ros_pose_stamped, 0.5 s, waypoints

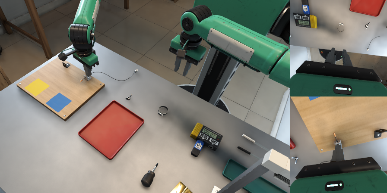R 591 -366 46, 0 1 -100, 4 -100 -1, 0. L 425 -5 206, 0 -1 -100, 8 -100 1, 26. Base. Camera 964 237 750, -50 -37 -78, -66 75 7
right_pose: {position: {x: 0.5914, y: -0.3661, z: 0.0456}, orientation: {x: -1.000, y: -0.018, z: -0.001, w: 0.003}}
right_gripper: {position: 0.0000}
left_pose: {position: {x: 0.4253, y: -0.0054, z: 0.2056}, orientation: {x: 0.999, y: 0.042, z: -0.001, w: 0.005}}
left_gripper: {position: 0.0257}
base: {forward: 0.0000, left: 0.0000, turn_left: 0.000}

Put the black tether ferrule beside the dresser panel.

right_pose: {position: {x: 0.5911, y: -0.3655, z: 0.0451}, orientation: {x: -1.000, y: -0.018, z: -0.001, w: 0.003}}
right_gripper: {position: 0.0503}
left_pose: {position: {x: 0.4253, y: -0.0055, z: 0.2051}, orientation: {x: 0.999, y: 0.042, z: -0.001, w: 0.005}}
base: {forward: 0.0003, left: 0.0000, turn_left: 0.000}
